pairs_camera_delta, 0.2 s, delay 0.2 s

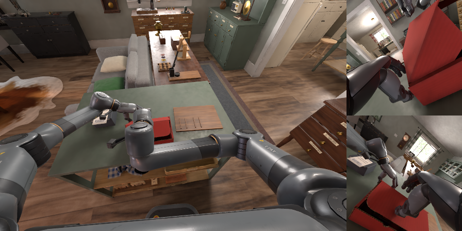R -132 41 551, -6 39 92, -15 -91 38, 53, tips 17 12 124, 27 81 125, 6 81 125, -16 82 121. L -207 27 743, 30 66 69, -93 35 8, 53, tips 17 -12 124, 27 -82 125, 6 -82 124, -16 -82 121. Base. Head -4 50. Camera 649, 0 -64 -77

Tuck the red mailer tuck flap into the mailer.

R: position x=+0 y=+6 z=+2 rotation rx=+0.3 ry=-0.1 rz=-0.1 thumb thumb_x=-1 thumb_y=+0 thumb_z=-1 index index_x=+0 index_y=+0 index_z=+0 ring ring_x=+0 ring_y=+0 ring_z=+0 | L: position x=+1 y=+2 z=+1 rotation rx=-0.7 ry=-0.1 rz=+0.4 grip=+1 thumb thumb_x=+0 thumb_y=+0 thumb_z=+0 index index_x=+0 index_y=+1 index_z=+0 middle middle_x=+0 middle_y=+0 middle_z=+0 ring ring_x=+0 ring_y=+1 ring_z=+0
